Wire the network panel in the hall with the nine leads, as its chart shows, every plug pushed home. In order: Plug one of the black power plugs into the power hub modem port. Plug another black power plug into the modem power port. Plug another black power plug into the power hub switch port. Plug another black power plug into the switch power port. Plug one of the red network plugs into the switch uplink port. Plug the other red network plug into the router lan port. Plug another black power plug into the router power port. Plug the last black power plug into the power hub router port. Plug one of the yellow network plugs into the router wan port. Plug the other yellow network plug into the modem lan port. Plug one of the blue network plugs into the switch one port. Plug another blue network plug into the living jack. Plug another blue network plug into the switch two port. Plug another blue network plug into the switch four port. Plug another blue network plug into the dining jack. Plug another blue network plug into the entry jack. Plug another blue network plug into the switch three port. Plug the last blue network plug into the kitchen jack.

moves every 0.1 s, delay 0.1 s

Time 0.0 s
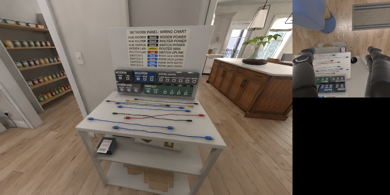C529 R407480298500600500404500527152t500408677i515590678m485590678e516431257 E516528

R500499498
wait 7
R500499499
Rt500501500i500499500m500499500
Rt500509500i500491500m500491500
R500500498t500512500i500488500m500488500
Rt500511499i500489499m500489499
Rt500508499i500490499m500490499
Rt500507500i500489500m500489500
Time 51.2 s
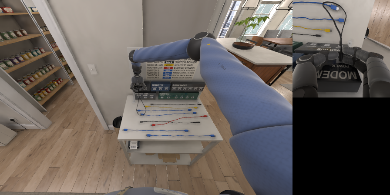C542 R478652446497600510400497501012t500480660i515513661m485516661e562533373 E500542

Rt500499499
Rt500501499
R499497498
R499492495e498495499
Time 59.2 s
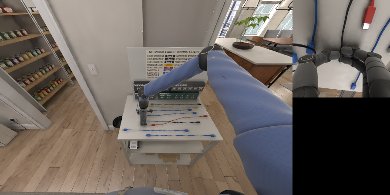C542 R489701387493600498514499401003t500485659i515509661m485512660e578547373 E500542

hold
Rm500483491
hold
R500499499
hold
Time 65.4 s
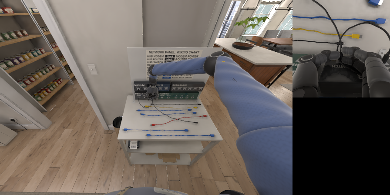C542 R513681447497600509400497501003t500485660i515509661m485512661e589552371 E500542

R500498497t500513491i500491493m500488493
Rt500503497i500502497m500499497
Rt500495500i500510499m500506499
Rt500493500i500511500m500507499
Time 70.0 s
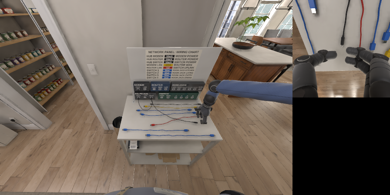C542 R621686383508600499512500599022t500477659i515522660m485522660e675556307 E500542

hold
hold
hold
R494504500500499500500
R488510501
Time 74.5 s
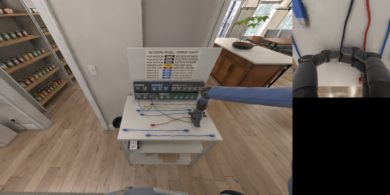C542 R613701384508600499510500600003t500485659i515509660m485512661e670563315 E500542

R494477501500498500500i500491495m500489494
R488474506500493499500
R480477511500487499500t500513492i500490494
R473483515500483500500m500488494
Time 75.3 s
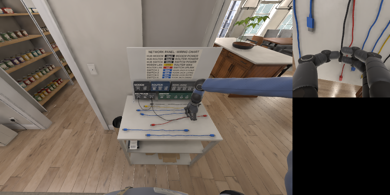C542 R599688393508600502477499597003t500485659i515509660m485512661e663556325 E500542

R470494518501481500500
R469493519501481500500t500517490m500485492
R468493518500481500500e478495522
R468493518500481501500t500517489i500487492m500484491e479495520
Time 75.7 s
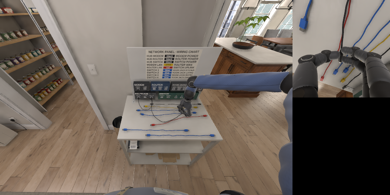C542 R584686403507600505447499585003t500485660i515509661m485512661e651554337 E500542

R469493518501481501500t500518488i500486491e478495519
R469494517501481500500e479497518
R469493518501481500500t500519487i500485491m500483490
R469494518500481500500
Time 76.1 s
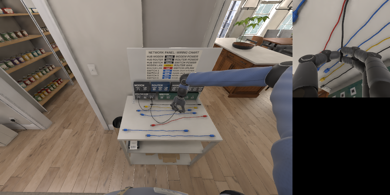C542 R571684411505600507425499566003t500486660i515509661m485513661e642552345 E500542

R469493518500481501500t500520486i500484490m500482489
R469494518501481501500
R469493518501481501500e476495516
R469493518500481500500t500521485i500483489m500481489
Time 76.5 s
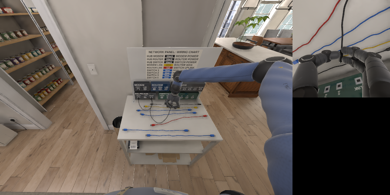C542 R560682418502600508411498546003t500486660i515509661m485513661e635551350 E500542

R469494519500481500500
R471497520501481500500t500522484m500480488
R475498523501481501500
R480500524501484501500
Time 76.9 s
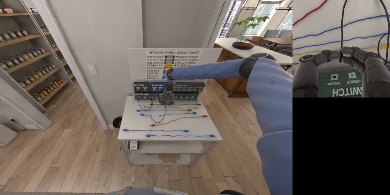C542 R545681428499600508401498514003t500486660i515509661m485512662e620550359 E500542

R489503522500490500500e477502511
R494503516501494500500
R497500507501498500500
hold
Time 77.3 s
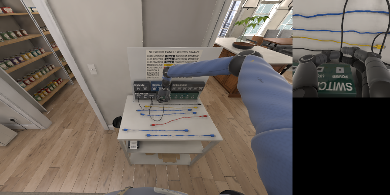C542 R541682436498600508400498500003t500486660i515509661m485512662e614549361 E500542

hold
hold
hold
R499498505
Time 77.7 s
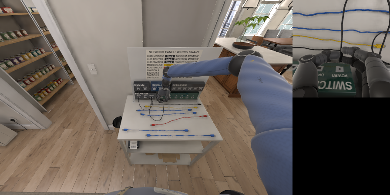C542 R541682437498600508400498501003t500486660i515509661m485512661e614549362 E500542

R500498511
R500498512
R499498510501500500500
R499498509
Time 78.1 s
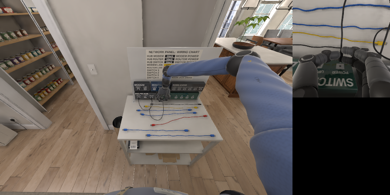C542 R542682441498600508400498501003t500486660i515509661m485512661e612550363 E500542

R499498507
R499498504
hold
hold
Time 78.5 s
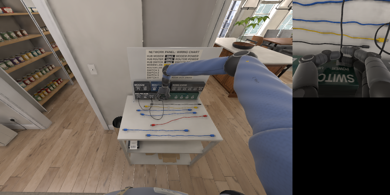C542 R542681444498600509400498501002t500486660i515509661m485512661e610550363 E500542

hold
R500498503
R500498505
R500498506
R499497507
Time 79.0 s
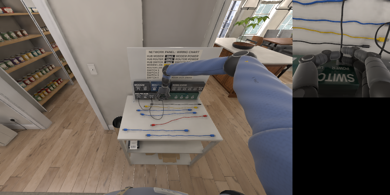C542 R542682445498600509400498500002t500486660i515509661m485512661e610550364 E500542

R499497508
R500498506
R500498506
R500498506502500500500
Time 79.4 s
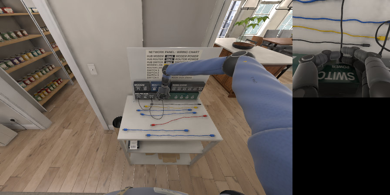C542 R542681446498600508400498500002t500486660i515509661m485512662e609551365 E500542

hold
hold
R500498502
R500497498i500482488
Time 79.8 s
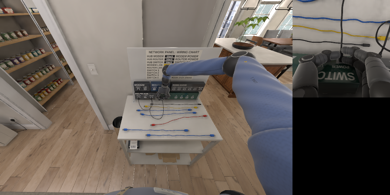C542 R542682446498600510400498500002t500486660i515509661m485512662e610551364 E500542

Rt500516489i500489492m500486491
R500498498t500503496i500501497m500498496
R500497498500500500500t500494499i500509498m500506498
R499497498t500492500i500511499m500507499
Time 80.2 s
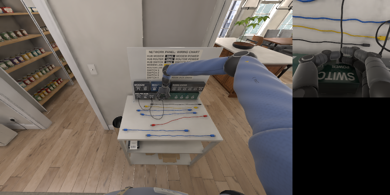C542 R542682445498599510400498500003t500486659i515510660m485513661e611550363 E500542

Rt500492501i500510501m500507500
Rt500497500i500504501m500503500
hold
R499498498
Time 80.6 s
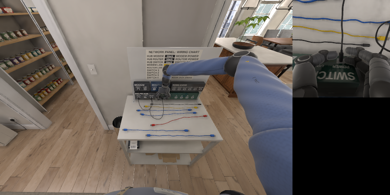C542 R542681445497600510400497500018t500479659i515520660m485520660e611550363 E500542

R499492496
R499487491t500498500i500502500m500502500e504492498
R498485483500498500500
R496487477500496500500
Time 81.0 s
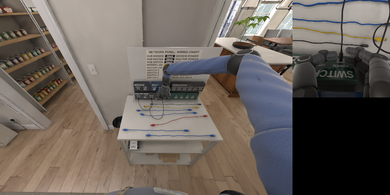C542 R542678442497599510400497500020t500478659i515520660m485520660e612548362 E500542

R494492474500490500500
R492496476499485500500
R490498478499483499500
R489499479499482499500e499495500
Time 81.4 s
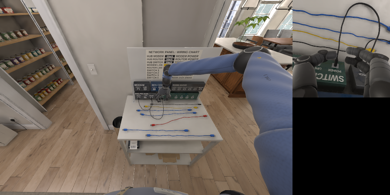C542 R538676431496600509402498480022t500477659i515522660m485522660e617544360 E500542

R489500478499482500500e501495499
R488501477500482500500e501496499
R489501477500482500500
R489501478500482500500
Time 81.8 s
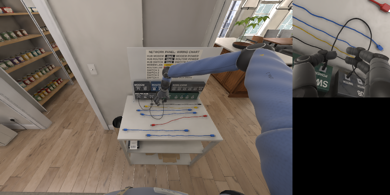C542 R534676422494600508411499454022t500477659i515522660m485522660e618541359 E500542

R489501479499482500500
R489502479499483500500
R488501478500483500500
R488501478500482500500
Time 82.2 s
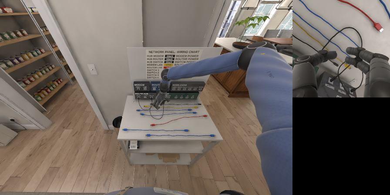C542 R529677413493600506426499432022t500477659i515522660m485522660e618540359 E500542

R488501478499482500500e495496502
R489501478499482499500
R488501478500483499500
R488502478500483500500
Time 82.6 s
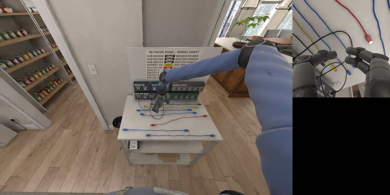C542 R525678405493600504445499417022t500477659i515522660m485522660e616538360 E500542

R489501478500482500500
R489501479500482500500
R488501479500482500500e492495503
R488501478500482500500
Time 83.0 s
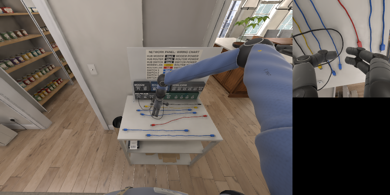C542 R520680395492600502472500404022t500477659i515522660m485522660e613536361 E500542

R489501478500483500500
R488502478500482500500
R488501479500482500500
R489502478500482500500
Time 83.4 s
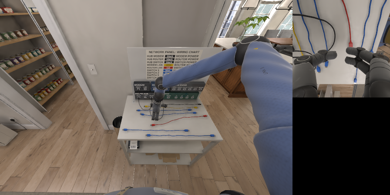C542 R515681386492600500499500400022t500477659i515522660m485522660e609535362 E500542

R489504478500483499500e494509504
R489506480500484499500e497519504
R491510485500487500500e498519503
R495512490500492500500
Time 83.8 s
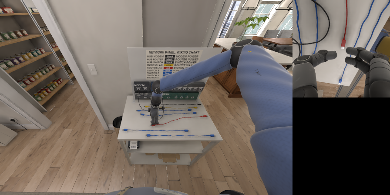C542 R512685378493600499522501403022t500477659i515522660m485522660e607540364 E500542

R497508494
R498502497500499500500
R499499499
hold
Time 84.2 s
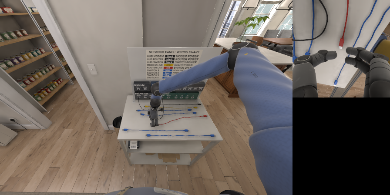C542 R511687377493600498525500403022t500477659i515522660m485522660e606541365 E500542

hold
hold
R503504500500502500500
R508511501500504500500
R511516502499505500500
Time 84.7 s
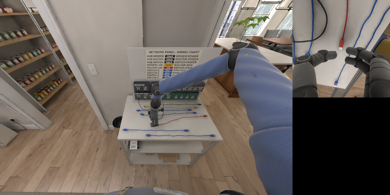C542 R513689377493600499523500403022t500477659i515522660m485522660e608543364 E500542

R512519502499506500500
R508518501500505500500
R504515501
R501513499
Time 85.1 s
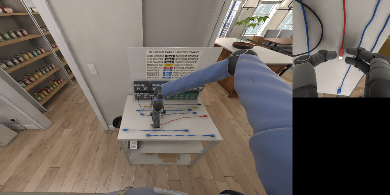C542 R516697378492600498516499401022t500477659i515522660m485522660e610550363 E500542

R500511499
R499509499
R499508499e502515500
R499505499
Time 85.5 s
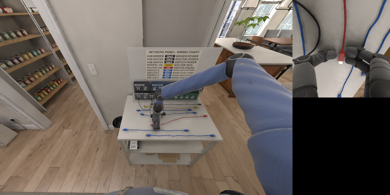C542 R517702378492600498516499401022t500477659i515522660m485522660e610553364 E500542

R500501499500501500500
hold
hold
Rt500505500i500497501m500496500
Ri500496501m500495500
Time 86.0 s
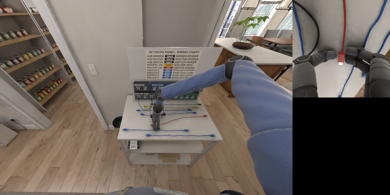C542 R517702378492600498515499401021t500477658i515521659m485522660e611555364 E500542

Rt500505500
R499499499t500503500i500496501m500495500
Rt500498500i500496501m500499500
R499500499i500496501
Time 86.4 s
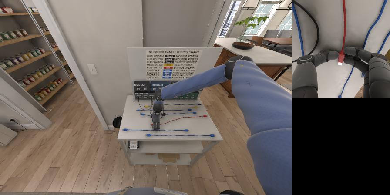C542 R517702378492600498515499401012t500482659i515516659m485517660e611555364 E500542

Ri500496501m500501500
Ri500496501
Ri500496501
Ri500496501
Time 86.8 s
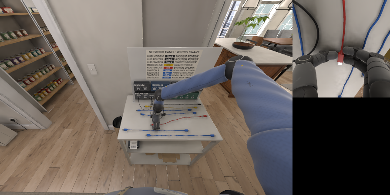C542 R517702378492600498515499401012t500480658i515512659m485517660e611555364 E500542

Ri500496501
R499499500t500502499i500500501m500498499
Rt500505498i500499499m500496498
Rt500507498i500497498m500494498
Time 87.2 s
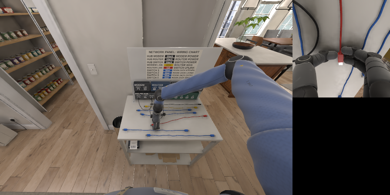C542 R517702378493600498515499401011t500480658i515509660m485517660e611555364 E500542

R500500499t500507498m500495498
Ri500496498m500495498
hold
Ri500495498
Rt500506497
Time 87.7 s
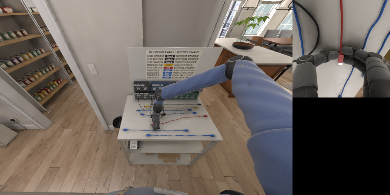C542 R517702378492600498515499401008t500482658i515510659m485516660e611555364 E500542

R499498499t500507496i500494497m500493497
R499495499t500511494i500491495m500490495
R498492499t500513494i500490495m500489495
R490486499501502500500
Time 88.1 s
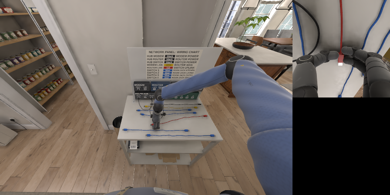C542 R517701378492600498515499401007t500482658i515509660m485516660e611555363 E500542

R482480499500504500500t500513493i500490495m500489495
R477475500500510500500
R479474503500515500500i500489494
R488475509500518500500
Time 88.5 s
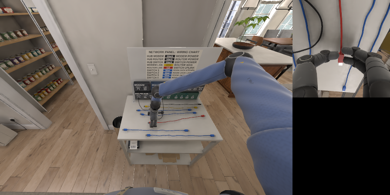C542 R509691379492600500501500400007t500483658i515510660m485516660e608550365 E500542

R501479516500518500500e503489498
R512485521500519500500e511494495
R521491521500519500500e519498492
R525494520499519500500e521502491
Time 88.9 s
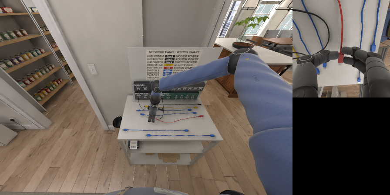C542 R513685387492600502473499404007t500483658i515509660m485516660e612547363 E500542

R525492520500518500500
R524491519500518500500
R524491518501518500500
R525490519501518500500
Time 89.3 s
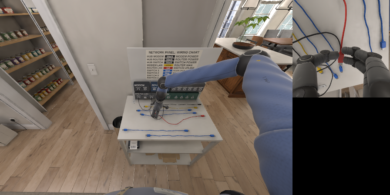C542 R524682396492600503448499415007t500483658i515509660m485516660e621548358 E500542

R525490518500518500500
R525490518500519500500e515498491
R525490518501519500500e514497491
R525490519501518499500
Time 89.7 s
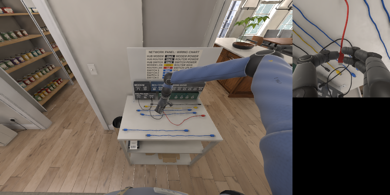C542 R536678405492600506426498433007t500483658i515509660m485516660e628545354 E500542

R524490519500518500500
R524492520500519500500
R525494521500519500500
R523496522501518500500
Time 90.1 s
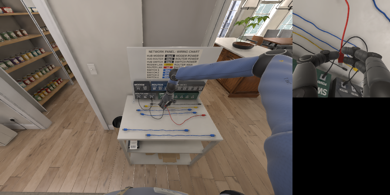C542 R547674414494600507410498456007t500483658i515509660m485516660e633546351 E500542

R522499522501518499500
R519504524501518499500e498506502
R514509525501518500500e495509504
R511512526501518500500
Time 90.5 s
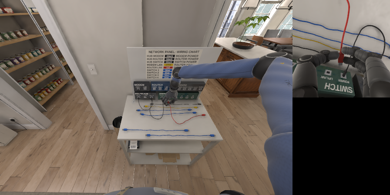C542 R555677425496599509402498482007t500483658i515509660m485516660e633548351 E500542

R508513526501518500500
R504509524501513500500
R501508518501507499500
R500503510501503499500
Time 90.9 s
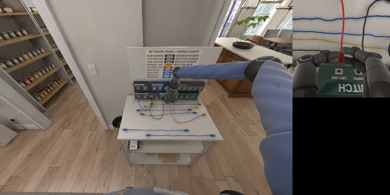C542 R558682435498599510400498501007t500483658i515509660m485516660e628553354 E500542

hold
hold
R499499498
R499499499
